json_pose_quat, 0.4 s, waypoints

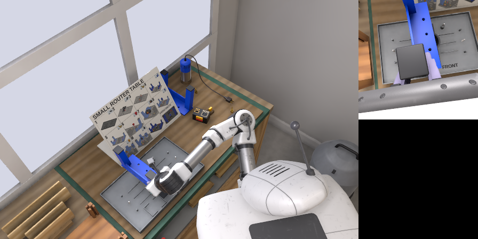R 490 328 200, 53 30 -79, 63 -76 14, 28. Base. Camera -170 291 1392, 62 -8 -78, -17 -98 -4
{"arm": {"position": [0.490, 0.328, 0.200], "rotation": [0.045, -0.883, -0.342, -0.318], "gripper": 0.028}, "base": [0.000, 0.000, 0.000]}

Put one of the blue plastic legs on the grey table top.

{"arm": {"position": [0.410, 0.418, 0.174], "rotation": [0.046, -0.886, -0.330, -0.323], "gripper": 0.000}}
